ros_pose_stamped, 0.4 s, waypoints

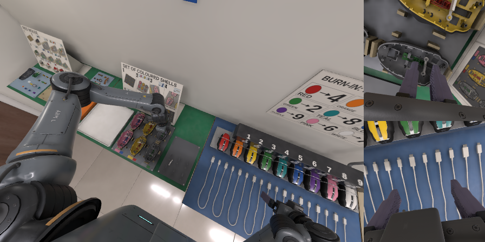R 296 -403 147, 34 0 -94, 0 -100 0, 94. L 415 241 44, 0 0 -100, 98 20 0, 24. Base. Head 25 66. Camera 214 25 794, 37 17 -91, 42 -91 0
right_pose: {position: {x: 0.2957, y: -0.4032, z: 0.1472}, orientation: {x: -0.985, y: -0.002, z: -0.174, w: 0.002}}
right_gripper: {position: 0.0940}
left_pose: {position: {x: 0.4154, y: 0.2412, z: 0.0441}, orientation: {x: 0.632, y: 0.775, z: 0.000, w: 0.001}}
left_gripper: {position: 0.0243}
base: {forward: 0.0000, left: 0.0000, turn_left: 0.000}
head: {pan: 0.436, tilt: 1.150}

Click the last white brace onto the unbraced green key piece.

right_pose: {position: {x: 0.2959, y: -0.4032, z: 0.1470}, orientation: {x: -0.985, y: -0.002, z: -0.174, w: 0.002}}
left_pose: {position: {x: 0.4154, y: 0.2412, z: 0.0531}, orientation: {x: 0.632, y: 0.775, z: -0.001, w: 0.000}}
left_gripper: {position: 0.0242}
base: {forward: 0.0000, left: 0.0001, turn_left: 0.000}
head: {pan: 0.434, tilt: 1.151}
